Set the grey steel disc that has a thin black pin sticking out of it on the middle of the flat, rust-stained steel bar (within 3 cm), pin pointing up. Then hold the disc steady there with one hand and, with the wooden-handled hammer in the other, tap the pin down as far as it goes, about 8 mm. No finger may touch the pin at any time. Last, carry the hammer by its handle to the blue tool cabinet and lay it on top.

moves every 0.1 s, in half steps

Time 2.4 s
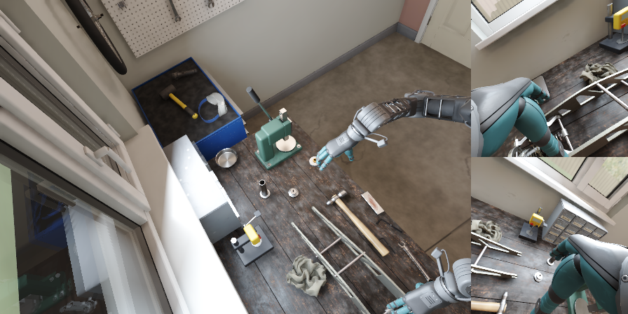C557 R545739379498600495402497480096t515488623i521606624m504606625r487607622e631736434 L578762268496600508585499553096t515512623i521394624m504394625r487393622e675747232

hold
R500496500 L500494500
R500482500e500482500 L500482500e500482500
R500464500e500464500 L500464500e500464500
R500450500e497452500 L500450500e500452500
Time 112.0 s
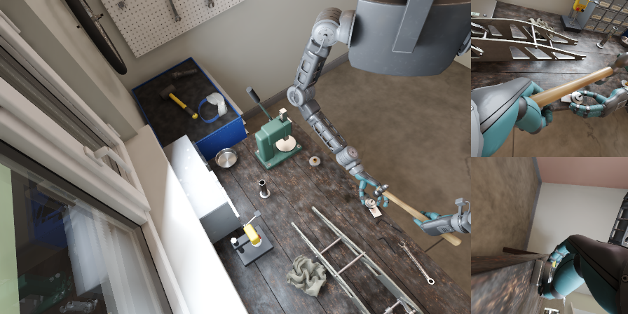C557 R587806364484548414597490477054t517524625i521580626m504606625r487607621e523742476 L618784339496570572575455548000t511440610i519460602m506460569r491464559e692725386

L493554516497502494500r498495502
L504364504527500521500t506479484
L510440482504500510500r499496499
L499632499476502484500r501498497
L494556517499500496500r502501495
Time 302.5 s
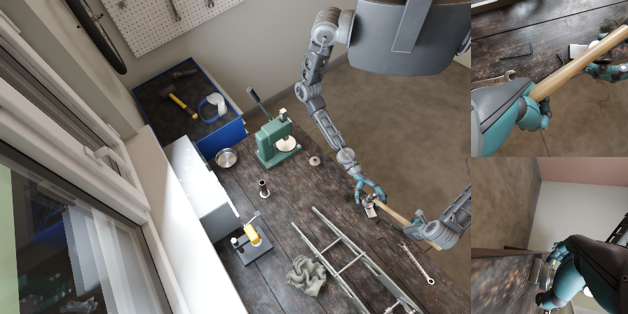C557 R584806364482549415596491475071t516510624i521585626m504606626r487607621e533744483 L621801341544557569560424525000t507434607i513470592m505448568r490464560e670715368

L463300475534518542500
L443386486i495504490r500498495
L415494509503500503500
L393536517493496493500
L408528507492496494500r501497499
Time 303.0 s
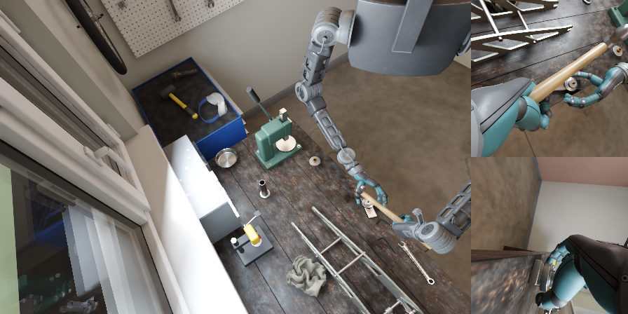C557 R584806363482549414596490475071t516510624i521585626m504606626r487607621e533744483 L602785340542556571568429515000t507434607i513469593m505449568r490464560e664710365

L452510503r501496499
L493500499r501496500
Lr501497498
Lr500498496
R501500504 L548482497507502510500r499499494e554494494
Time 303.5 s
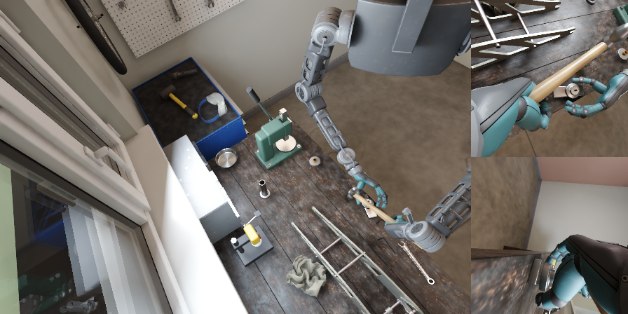C557 R584806363482549414596491475071t516510624i521585626m504606626r487607621e533744483 L599785341542556571568429516000t507434607i513469593m505449568r491463561e658711365

R507500507 L623456495516506518500e623486495
R513500507 L613368500528512545500e647472497
L513256513540518582500r499499497e603466496
Rt500499500 L469338509524512555500r499498496
L524582490491494477500
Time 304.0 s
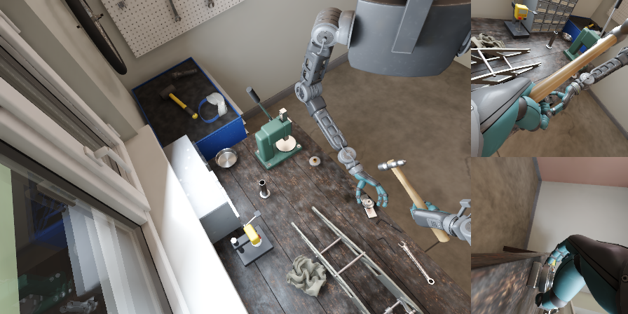C557 R585805364482548414596491475071t516509624i521585626m504606626r487607621e533744484 L611755341530556577589454499000t507434607i513470592m505448567r490463561e682705363

L572786496462476419500
L567844515440468410500r501499494e431570536
L530694513459482453500r502499494
L493438493511508517500
L460240480547524566500r500498497
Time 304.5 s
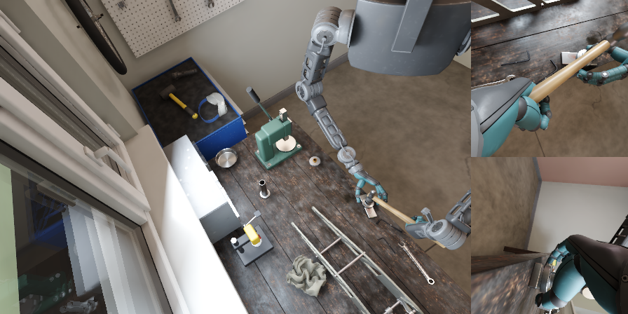C557 R585806365482549414596491475072t516509624i521585626m504606626r487607621e534744484 L620790341542556571566427517000t507434607i513469593m505449567r491465559e674713367

L426158495554530599500r499497499e561438470
L442268510536518575500r498497500
L513528499500500494500r498497499
L564754493467480428500r498498497
L568842511443468410500r499498496e438568531
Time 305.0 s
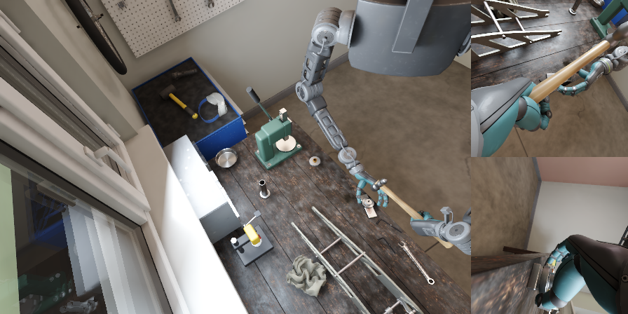C557 R586806365482549414596490475072t516509624i521585626m504606626r487607621e534744484 L619785340540556573571431514000t507434607i513470592m505448568r489463561e679709365

L538740515452478441500r501499496
L501492499500502503500r503498494
L472316480535518544500
L452340480528516537500r503498494
L425452502509506514500r501499494
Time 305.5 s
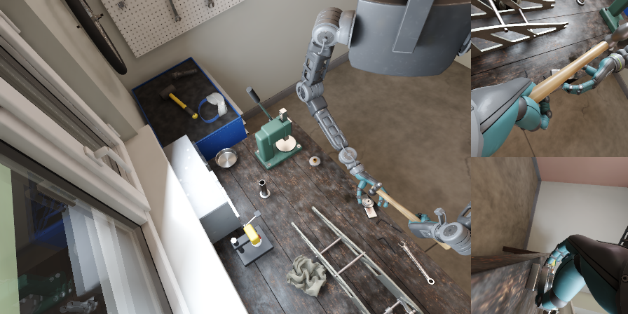C557 R586806364482548414596490475072t516509624i521585626m504606626r487607621e534744484 L615780339541555573572432511000t507434607i513470593m505448568r492463560e676709365

L401528517497496497500r499499493e419506493
L397534513492494494500
L432518503494496497500
hold
hold
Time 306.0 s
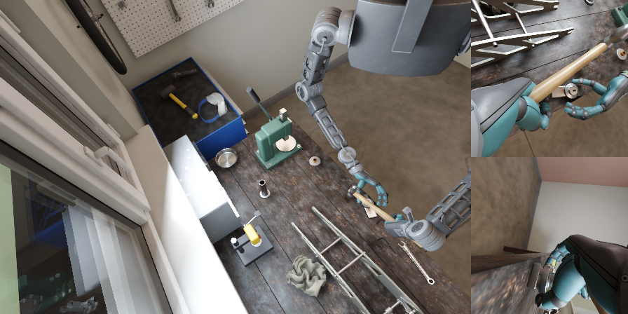C557 R585806365482549414596490475072t516509624i521585626m504606626r487607621e534744484 L599786342542556571568429516000t507434607i513470593m505449567r491464560e660710365

hold
R496500501 L574472494509504511500
R496500501 L633428491520510525500
L588320500533516558500r499497499e634468498
L484258513538518581500r498497500e575464493
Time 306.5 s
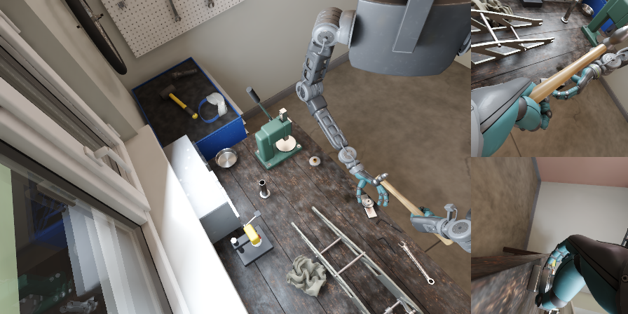C557 R586806365483549414596490475072t516509624i521585626m504606626r487607621e533744484 L614762342533555576585447501000t507434607i513470593m505449568r491464561e680708365

R490500499 L479424501511506528500r498496500
L548676489480486449500
L576826503453470411500r499498496e446558526
L555814515440470421500i496503491r501499494
R497498497 L514596506477492477500
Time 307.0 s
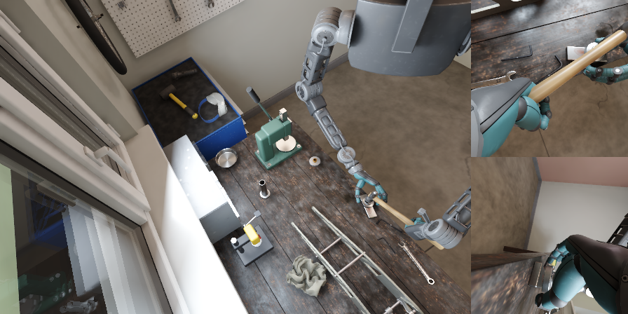C557 R585806365482548414596491475072t516509624i521585626m504606626r487607621e534744484 L622807343546558567556422529000t507434607i513470592m505448568r489462562e673714368

L480348489530516538500
L448190482553528583500r501500495e568432466
L422164504551528602500i495504490r501498495e554442474
L467366507523512545500r501499494
L538634493486492460500r500499494
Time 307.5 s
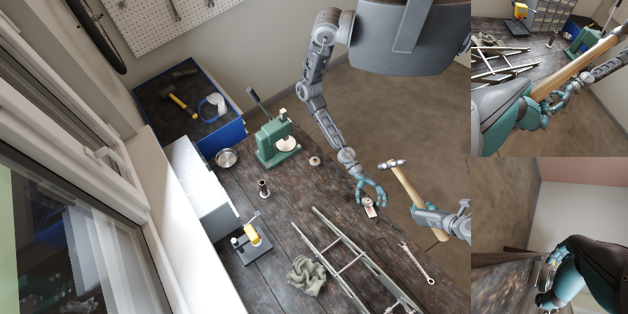C557 R585806364482548414596490475072t516509624i521585626m504606626r487607621e534744484 L612758341531556577588452500000t507434607i513470592m505448567r491463560e683705364

L572810498456472414500
L562834517439468414500r499499494e432570537
L524646510469488466500r499497499e473528516
L487390490520512528500r499497499e530472482
L463300475535520544500r499496500e534452469
